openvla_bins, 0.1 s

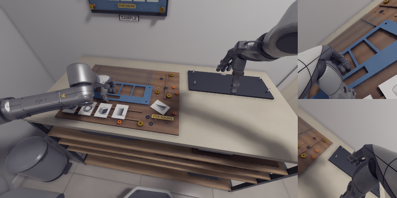R 271 -72 453, 0 67 74, 11 -74 66, 104, tips 9 -10 133, 25 112 135, 7 113 135, -11 113 131. L -202 -22 668, 1 67 74, -17 73 -66, 52, tips 13 -17 134, 25 -84 135, 7 -85 135, -11 -44 71. Base. Camera 515, 0 -67 -75

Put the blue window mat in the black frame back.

128 128 128 128 128 128 255 128 128 128 128 128 128 128 128 128 128 128 128 128 129 128 128 128 128 92 128 125 128 128 130 128 128 130 128 128 128 128 128 128 128
